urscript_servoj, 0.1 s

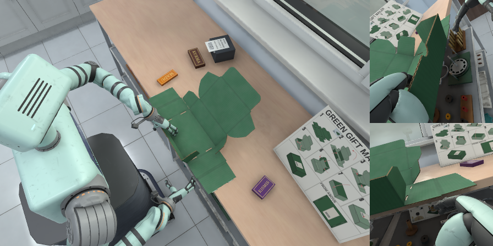R joints -28 17 -15 118 44 -19 42, 316 -160 -19, 40 77 -50, 89 -46 0, 81, tips 13 -18 99, 18 97 100, 3 98 101. L joints 37 45 -60 121 49 -68 49, 375 65 12, 1 -1 -100, -66 75 -1, 81, tips 13 10 103, 18 -90 104, 4 -92 104. Torso joints 249. Base. Camera 219 -424 1021, 23 42 -88, 84 -54 -4
servoj([-0.4959, 0.2982, -0.2600, 2.0642, 0.7645, -0.3247, 0.7313]) # right
rq_move(0) # right
set_thumb([0.013, -0.018, 0.099]) # right
set_index([0.018, 0.097, 0.100]) # right
set_middle([0.003, 0.098, 0.101]) # right
servoj([0.6538, 0.7933, -1.0498, 2.1097, 0.8465, -1.1791, 0.8508]) # left
rq_move(0) # left
set_thumb([0.013, 0.010, 0.103]) # left
set_index([0.018, -0.090, 0.104]) # left
set_middle([0.004, -0.092, 0.104]) # left
set_torso([0.249])
set_base([0.000, 0.000, 0.0000])

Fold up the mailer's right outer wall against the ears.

servoj([-0.4579, 0.2562, -0.2248, 2.0817, 0.7561, -0.4188, 0.7754]) # right
set_middle([0.003, 0.098, 0.100]) # right
servoj([0.6599, 0.7898, -1.0565, 2.1006, 0.8621, -1.1884, 0.8504]) # left
set_thumb([0.013, 0.009, 0.103]) # left
set_index([0.018, -0.092, 0.103]) # left
set_middle([0.004, -0.085, 0.106]) # left
